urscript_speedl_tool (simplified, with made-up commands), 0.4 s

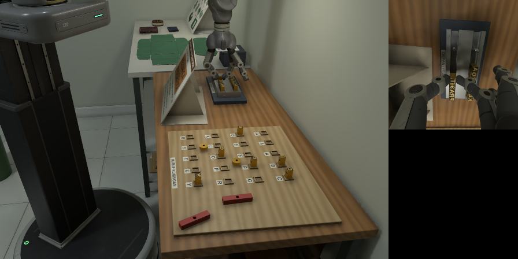R 106 472 1184, 2 100 0, 100 -2 7, 9, tips 0 -18 176, 30 98 175, 0 15 178, -30 98 175. Base. Camera 1372, 0 53 85, 100 0 0

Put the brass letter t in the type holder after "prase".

speedl(in_tool([-0.004, -0.001, 0.032, 0.00, 0.01, 0.00]), a=5)
rq_move(255)
set_thumb([0.000, 0.000, 0.000])
set_index([0.000, 0.000, 0.000])
set_middle([0.000, 0.000, 0.000])
set_ring([0.000, 0.000, 0.000])
set_base([0.000, 0.000, 0.000])
